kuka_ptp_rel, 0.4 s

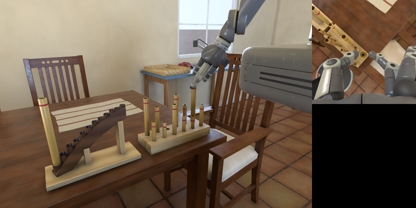R joints 48 40 40 123 17 16 -4, 577 16 222, 32 42 -85, 79 -61 0, 28, tips 0 -28 176, 30 121 160, 0 24 178, -30 121 160. Torso joints 867. Camera -145 426 402, 90 -28 -32, -31 -95 -3

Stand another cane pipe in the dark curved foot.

PTP_REL {A1 -0.51, A2 2.11, A3 -0.63, A4 -0.39, A5 -0.02, A6 -1.71, A7 -0.18}
GRIP(2.1)
SET_thumb({thumb_x 0.0, thumb_y 6.5, thumb_z -0.1})
SET_middle({middle_x 0.0, middle_y -8.2, middle_z 0.0})
